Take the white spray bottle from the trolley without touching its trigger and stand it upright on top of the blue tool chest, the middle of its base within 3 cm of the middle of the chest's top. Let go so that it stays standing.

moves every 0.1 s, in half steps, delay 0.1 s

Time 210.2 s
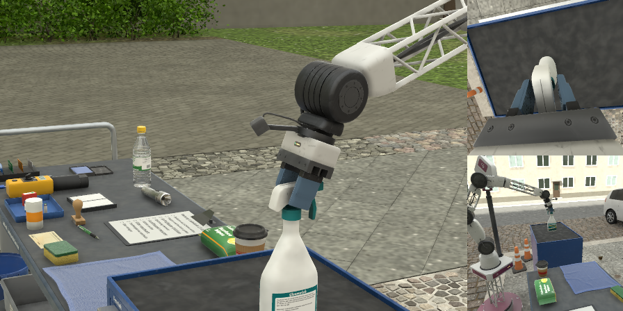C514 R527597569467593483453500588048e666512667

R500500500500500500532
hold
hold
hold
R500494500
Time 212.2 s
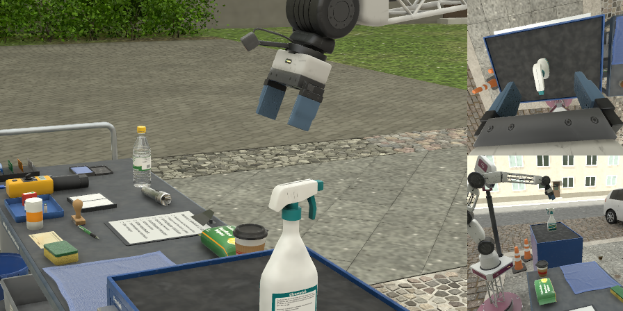C514 R523564575467593483453500588094e670512670

hold
hold
hold
hold
hold
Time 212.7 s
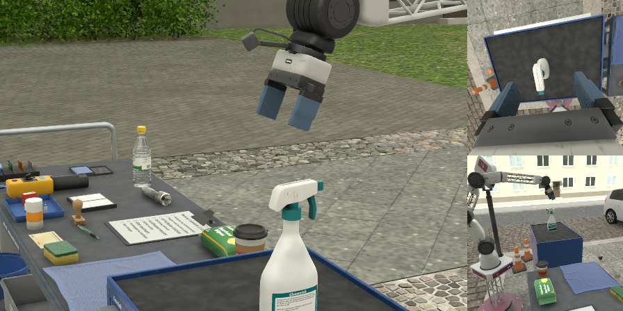C514 R523564575467593483453500588094e670512670

done
